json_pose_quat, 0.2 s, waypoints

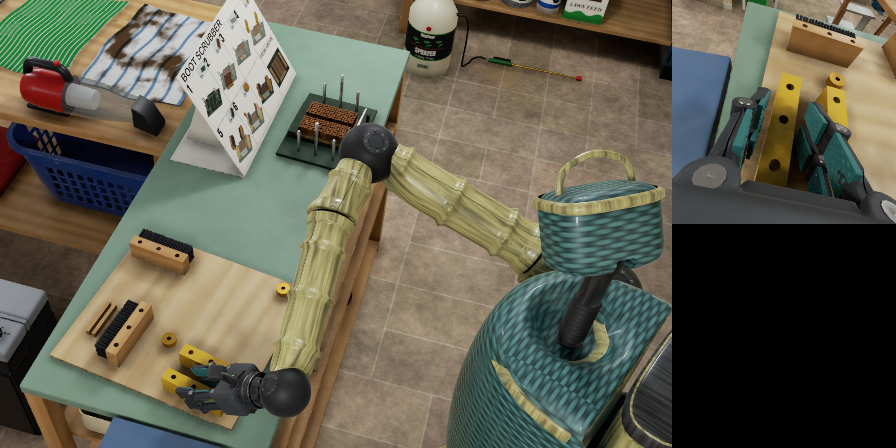R 555 380 53, 79 19 -59, 24 -97 0, 41. Camera -99 867 1417, 40 -53 -75, -76 -65 5
{"arm": {"position": [0.555, 0.380, 0.053], "rotation": [0.053, -0.885, -0.107, -0.450], "gripper": 0.041}}

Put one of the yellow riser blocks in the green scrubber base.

{"arm": {"position": [0.555, 0.380, 0.045], "rotation": [0.053, -0.885, -0.108, -0.450]}}
